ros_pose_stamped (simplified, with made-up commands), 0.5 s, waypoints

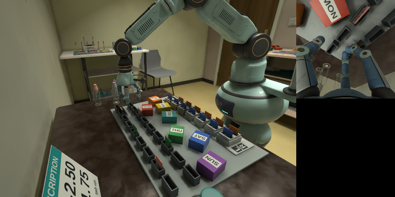R 585 -20 73, 0 0 -100, 90 44 0, 37, tips 0 -63 147, 8 4 147, -8 3 147. Base. Camera 607 656 376, -17 -90 -40, -98 19 -3
pose: {position: {x: 0.5854, y: -0.0198, z: 0.0725}, orientation: {x: 0.529, y: 0.849, z: 0.002, w: 0.002}}
gripper: {position: 0.0374}
thumb: {thumb_x: 0.0000, thumb_y: -0.0635, thumb_z: 0.1466}
index: {index_x: 0.0075, index_y: 0.0035, index_z: 0.1468}
middle: {middle_x: -0.0075, middle_y: 0.0034, middle_z: 0.1469}
base: {forward: 0.0000, left: 0.0000, turn_left: 0.000}

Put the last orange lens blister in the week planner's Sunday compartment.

pose: {position: {x: 0.6207, y: -0.0005, z: 0.0818}, orientation: {x: 0.519, y: 0.855, z: 0.002, w: -0.001}}
gripper: {position: 0.0371}
thumb: {thumb_x: 0.0000, thumb_y: -0.0637, thumb_z: 0.1466}
index: {index_x: 0.0074, index_y: 0.0038, index_z: 0.1468}
middle: {middle_x: -0.0072, middle_y: 0.0036, middle_z: 0.1469}
